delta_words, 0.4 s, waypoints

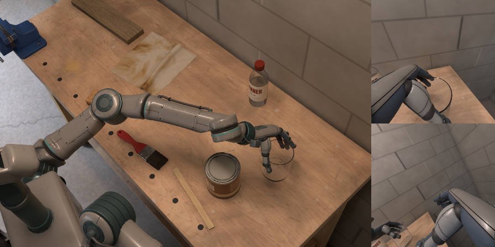R 84 1003 288, 15 30 94, 98 -15 -11, 93, tips 15 -10 122, 21 103 119, 4 105 123, -13 105 119, -28 101 98. L 160 1104 626, 40 84 -38, -70 1 -72, 87, tips 15 11 122, 22 -95 122, 3 -87 124, -14 -85 123, -29 -104 97. Camera 1253, -9 82 56, 99 11 0

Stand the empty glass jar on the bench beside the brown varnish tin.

R right 0 L left 50 down 15 near 85 cw 11 tipleft 1 close 15t499478504i500511502m501510499r501509500l500500500
